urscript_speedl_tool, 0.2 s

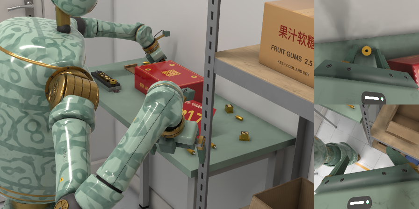R 59 601 1078, 18 84 51, 94 0 -33, 110. L 68 760 2084, 59 80 13, 21 1 -98, 50. Base. Camera 1581, 1 40 91, 100 -2 0

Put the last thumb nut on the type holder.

speedl(in_tool([0.000, 0.000, 0.000, 0.00, 0.00, 0.00]), a=5) # right
rq_move(0) # right
speedl(in_tool([-0.001, 0.003, -0.002, 0.00, 0.00, 0.00]), a=5) # left
rq_move(231) # left
set_base([0.000, 0.000, 0.00])
